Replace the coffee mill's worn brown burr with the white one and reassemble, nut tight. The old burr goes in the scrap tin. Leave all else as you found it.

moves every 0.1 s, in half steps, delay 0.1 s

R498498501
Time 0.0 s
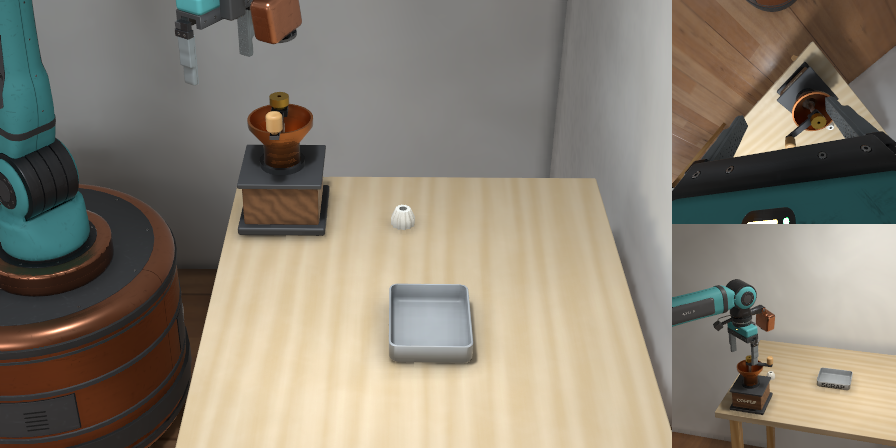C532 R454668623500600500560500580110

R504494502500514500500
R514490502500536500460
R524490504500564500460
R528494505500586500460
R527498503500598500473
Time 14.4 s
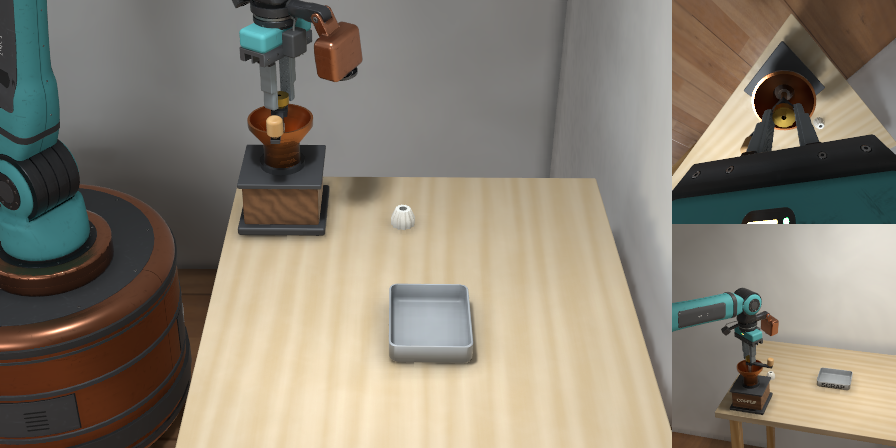C532 R475683624500600500552500585028

R497496504500358500500
R499496502500358500500
R498496502500360500500
R497496504500360500500
R498496504500360500500
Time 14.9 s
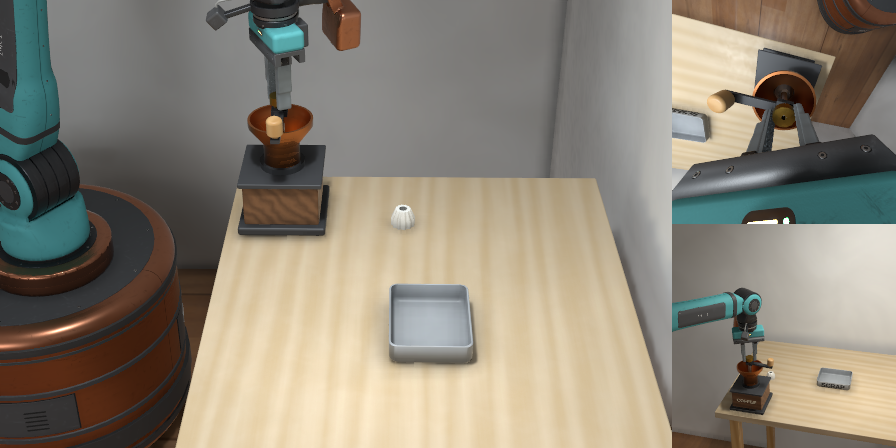C532 R475683624500600500452500588028

R498496503500360500500
R497496503500360500500
R498496501500360500500
R499496503500364500500
R498496502500378500500
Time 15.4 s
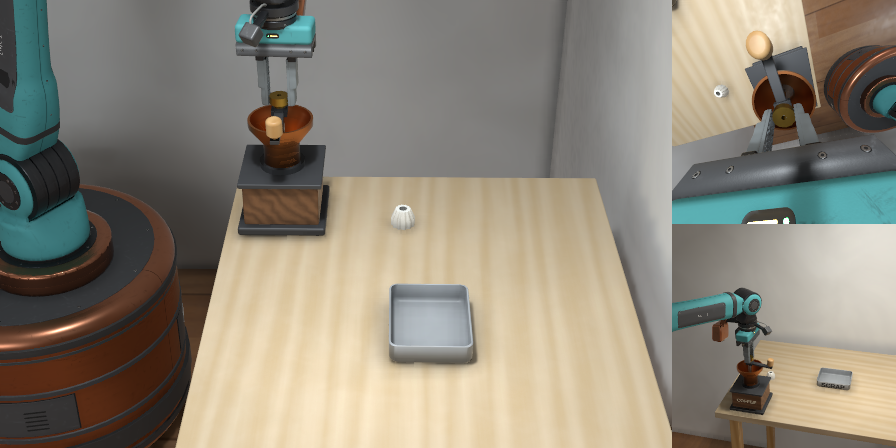C532 R475683624500600500400500503028

R498496502500402500500
R499496502500438500500
R499496502500470500500
hold
hold
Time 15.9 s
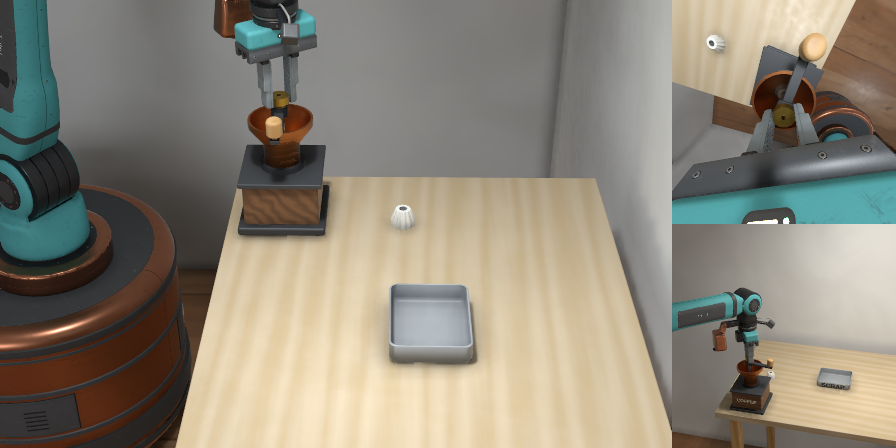C532 R475683624500600500414500449028

hold
R499496502500500500510
hold
hold
hold
R497500501500516500500
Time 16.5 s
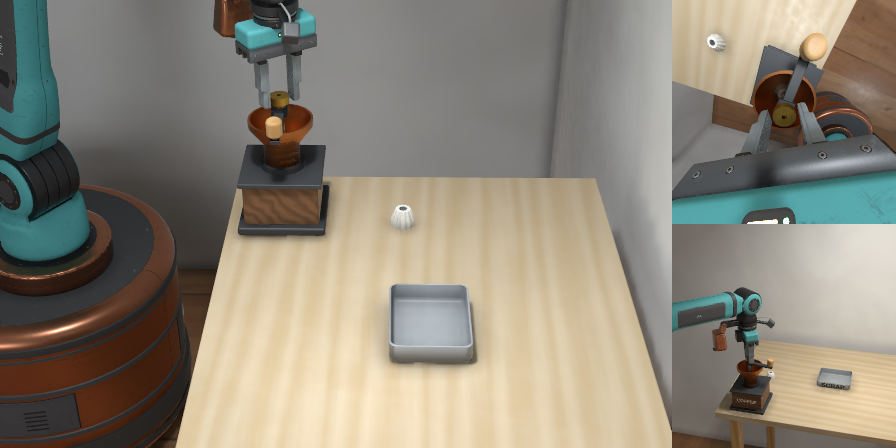C532 R475682624500600500414500449038

R497498501500542500500
R497498501500576500500
R499498502500608500500
R499498502500628500500
R500498502500638500500
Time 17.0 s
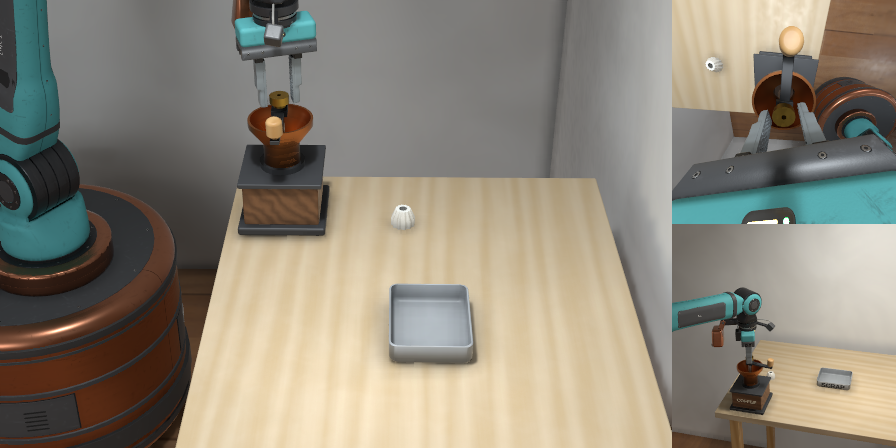C532 R475683624500600500401500483038

R498498502500640500500
R498498500500640498500
R498498501499638498500
R498496501499638498500
R499498502500640500500
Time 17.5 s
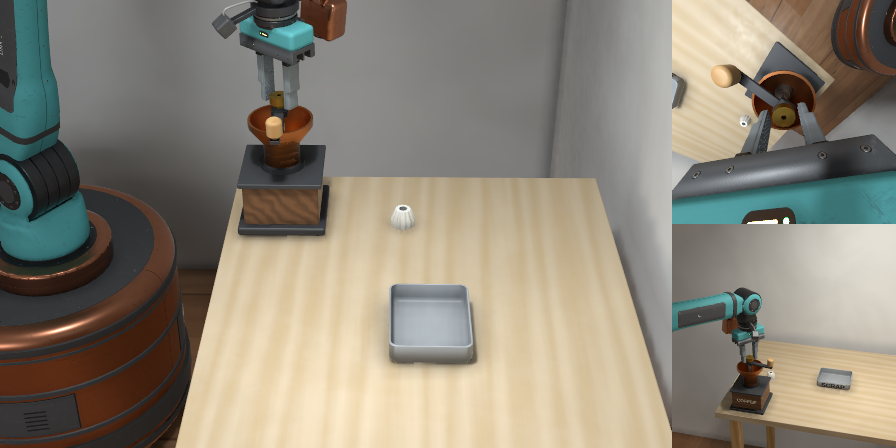C532 R475683624500600500435500576038

R497498501500640500500
R498498501500640500500
R498498502500638498500
R498496502500640498500
R498498501500640500500
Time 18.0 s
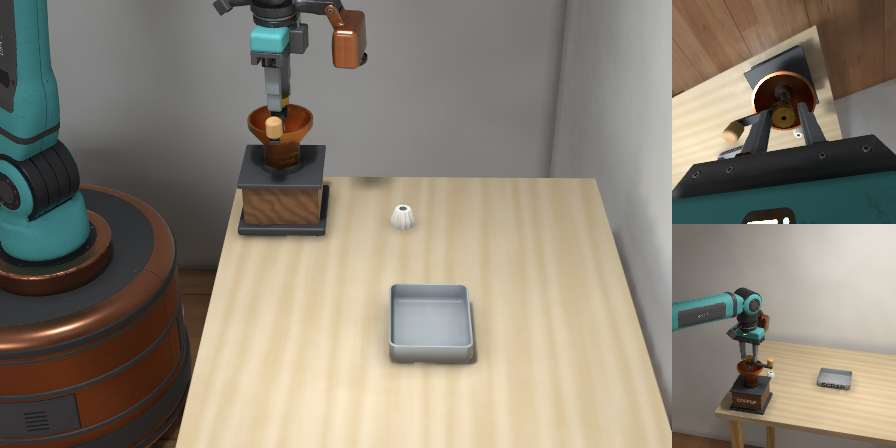C532 R475683624500600500533500594038

R498496501500640500500
R499498501500638500500
R499498502500638500500
R499498502500640500500
R500498502500640502500
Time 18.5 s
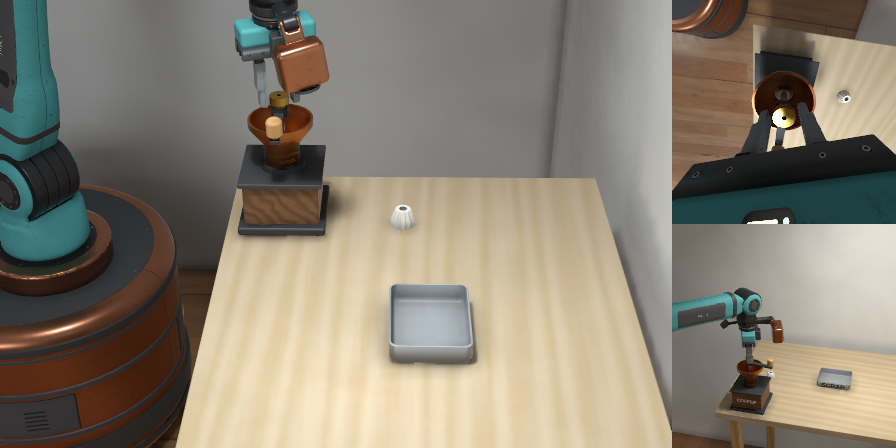C532 R475683624501600500598499519038

R498498502500640502500
R498496502500638500500
R498498501500640500500
R498496501500640500500
R499498501501640501500
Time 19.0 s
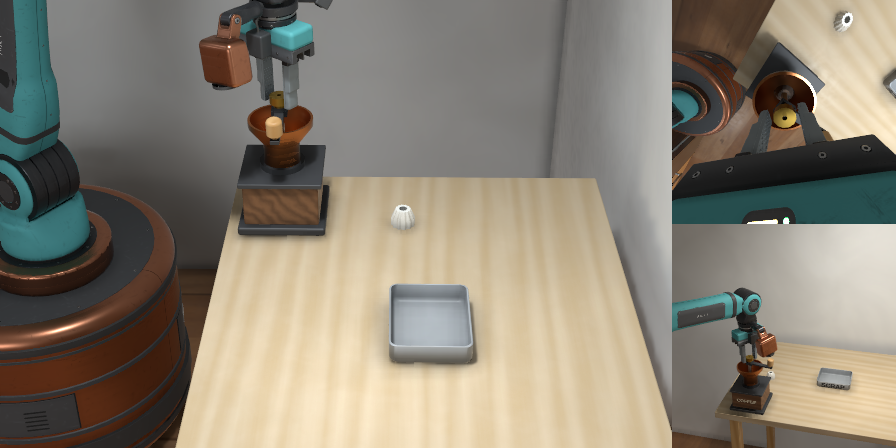C532 R475683624501600500566500425038

R500498500500630500500
R498498499500612500500
R498498500500580500500
R498498502502544500500
hold
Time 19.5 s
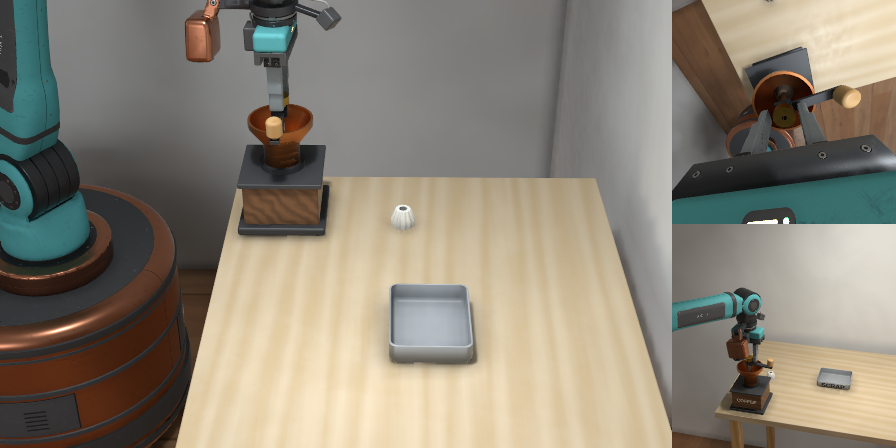C532 R475683624500600500482500402038

hold
R498496501500500500462
hold
hold
R499498502
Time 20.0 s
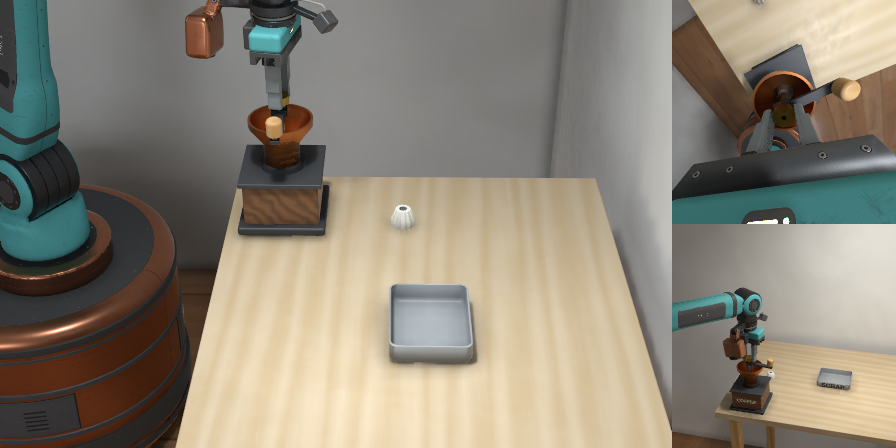C532 R475683624500600500474500403029

R499498502500484500500
R499498502500458500500
R499498502500422500500
R498498502500392500500
R498498502500372500500
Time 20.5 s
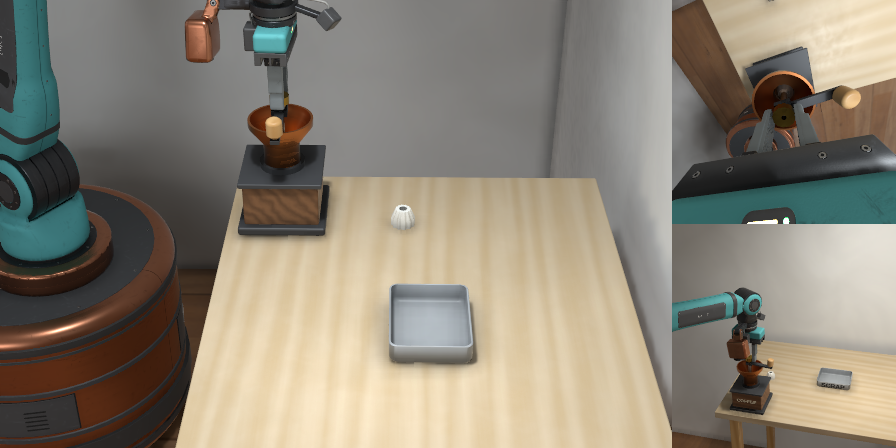C532 R475683624500600500494500400028

R498498502498362500500
R499498502498360499500
R498498503498360499500
R497498503500360500500
R500498503500360500500
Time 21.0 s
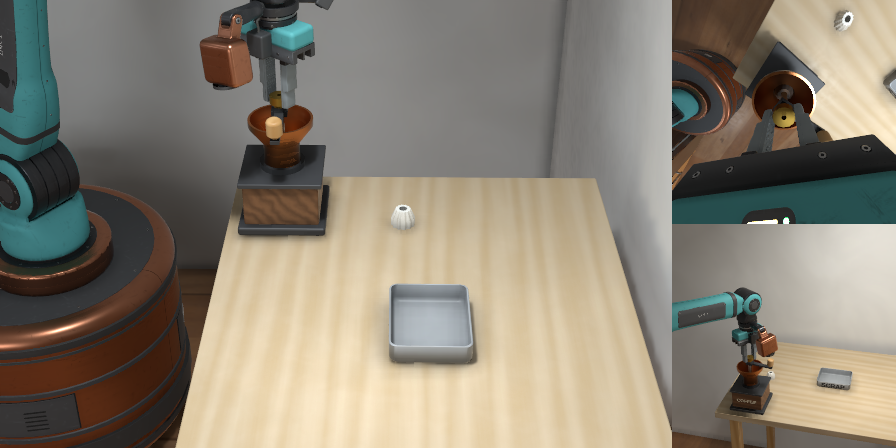C532 R475683624500600500581500441028

R499498503500360500500
R498498502500362500500
R498498502500362500500
R497498504500360500500
R498496504500360500500
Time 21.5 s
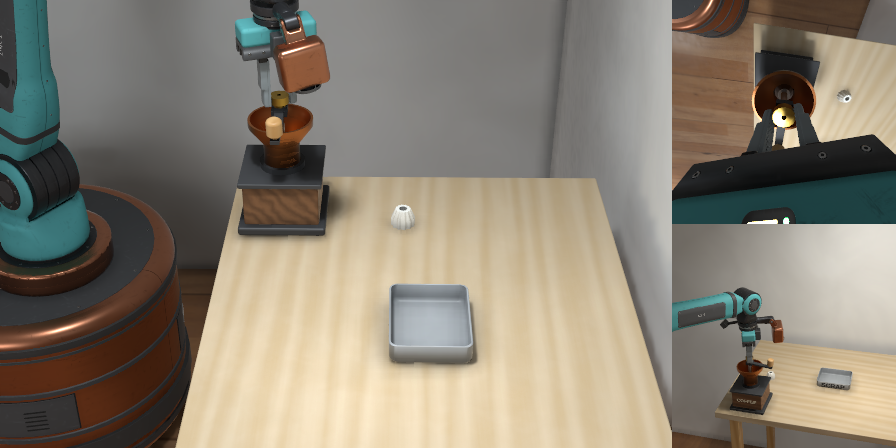C532 R475683624500600500592500539028

R498496503500360500500
R497496503500360500500
R499496503500360500500
R499496503500360500500
R498496502500360500500
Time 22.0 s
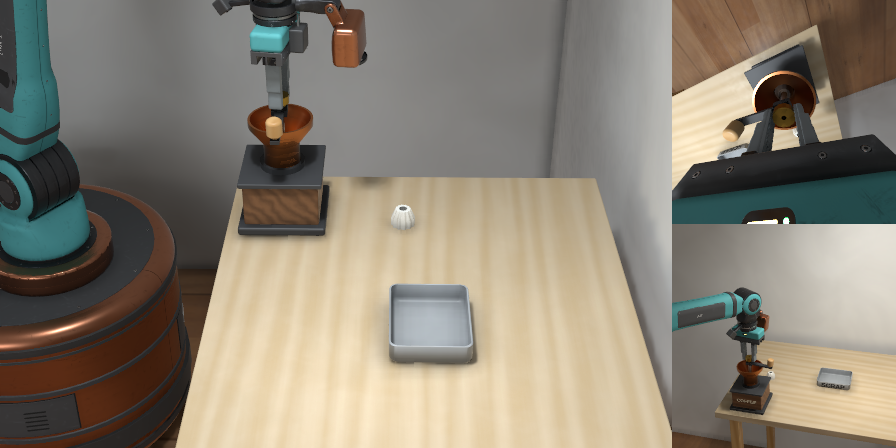C532 R475683624500600500512500599028

R498496502500360500500
R499496504500362500500
R498496504500362500500
R497496503500360500500
R500496503500360500500
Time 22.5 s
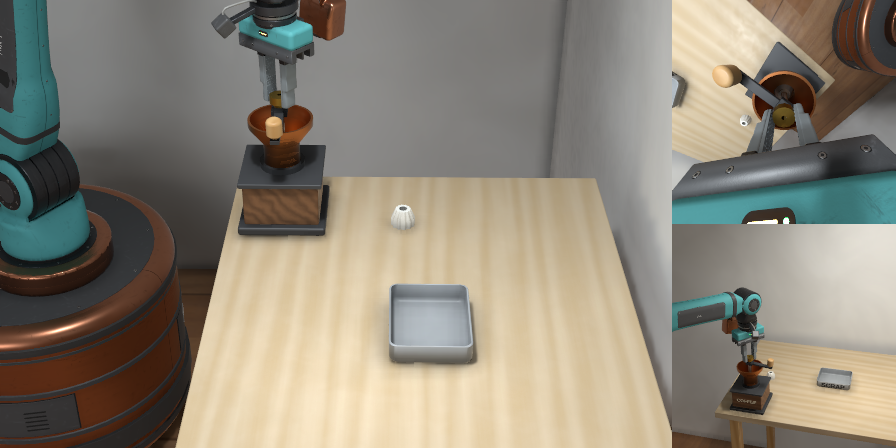C532 R475683624500600500421500561028

R499496503500360500500
R499496502500370500500
R498496502500388500500
R498496502500420500500
R499496502500456500500
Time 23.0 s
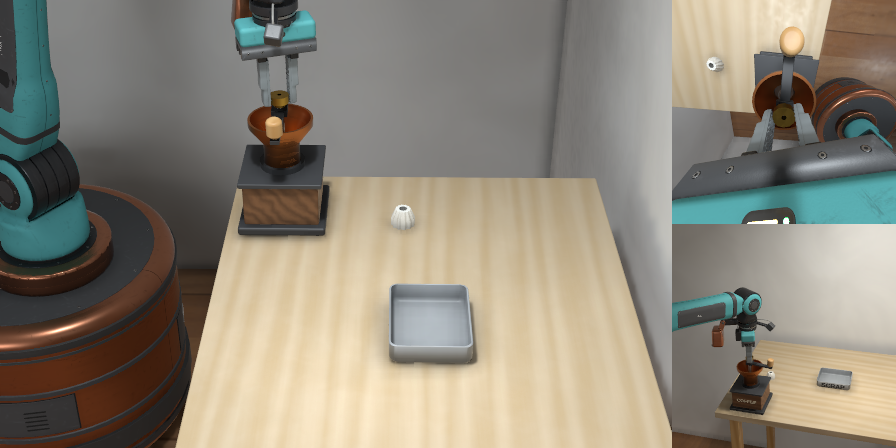C532 R475682624501600500406501467028

hold
hold
hold
R498496503500500500510
hold
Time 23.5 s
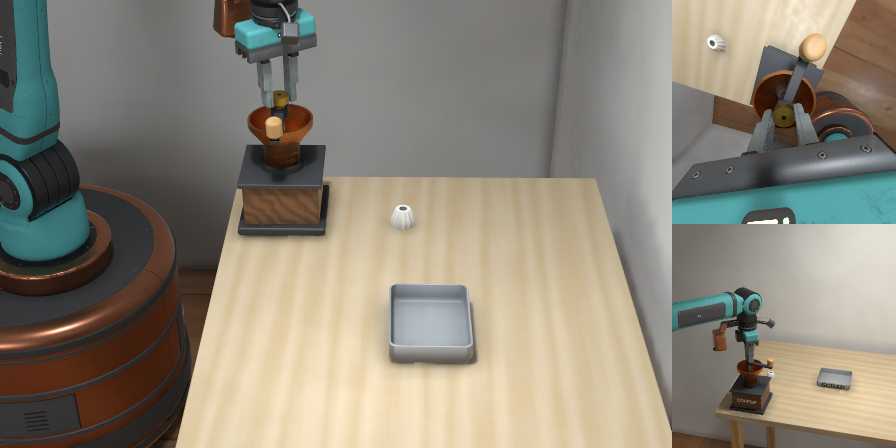C532 R475682624500600500414500449028

hold
hold
R500500500500504500500
R498498499500528500500
R497498501500558500500
R497498501500594500500
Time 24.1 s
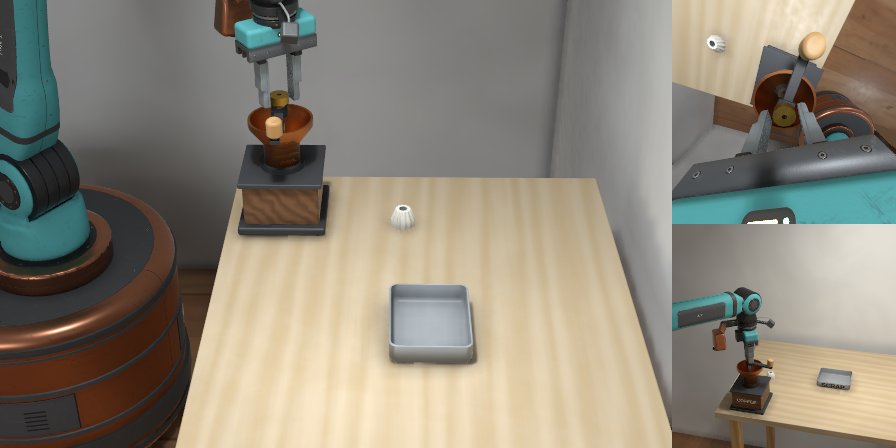C532 R475682624500600500412500453038

R499498502500618500500
R500498502500634500500
R498498502500638500500
R498498502500640500500
R498498501500640500500
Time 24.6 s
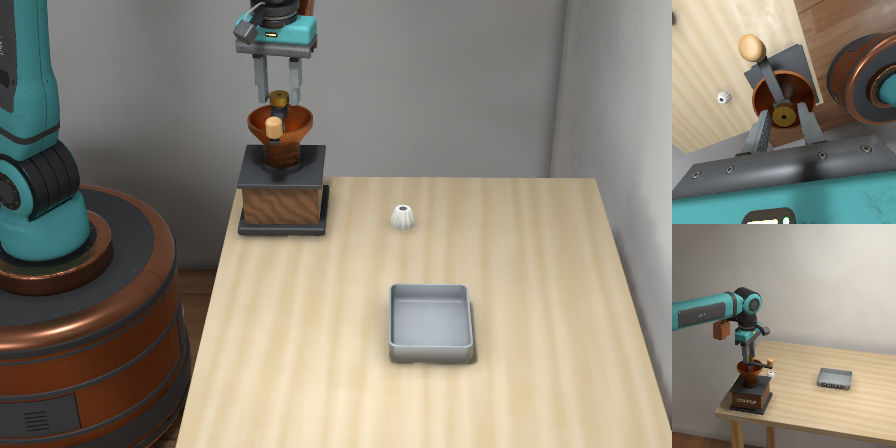C532 R475682624500600500406500534038

R498498501500640500500
R497498500499640499500
R497496501498638499500
R497496501499640497500
R500496502500640498500
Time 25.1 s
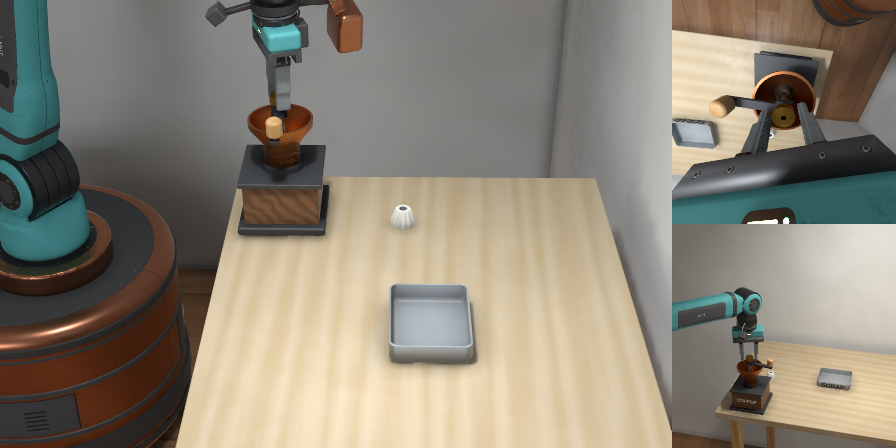C532 R475682624500600500482500598038

R498498502500640500500
R499498502500638500500
R498498501500638500500
R498498501500640500500
R499498502500640500500
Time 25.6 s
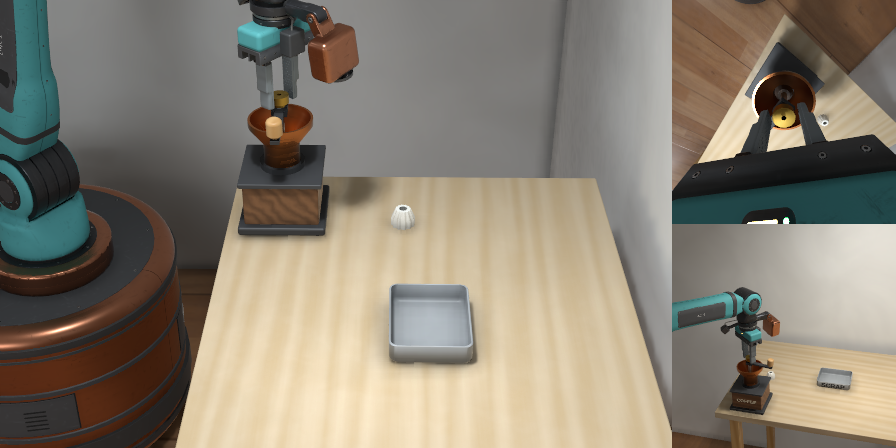C532 R475682624500600500575500566038

R499498502500640500500
R499498502500638500500
R498496502500640500500
R498498500500640500500
R498498501501640502500
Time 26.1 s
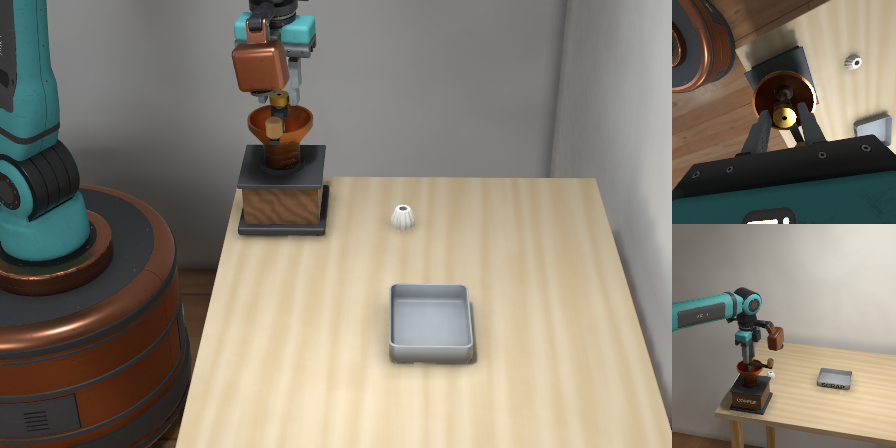C532 R475682624501600500595499468038

R498498501501638502500
R500498500501638501500
R499498502500636500500
R499498502500622500500
R500498502500600500500
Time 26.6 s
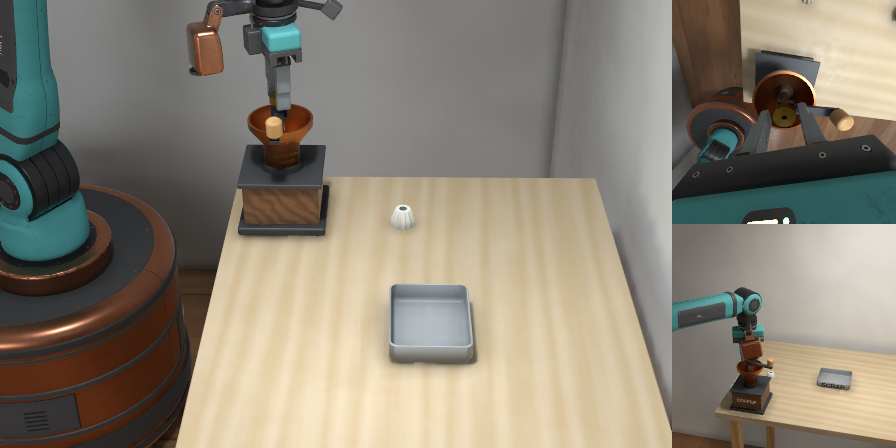C532 R475682624500600500521500402038

R498496502500562500500
hold
hold
R498498501500500500462
hold
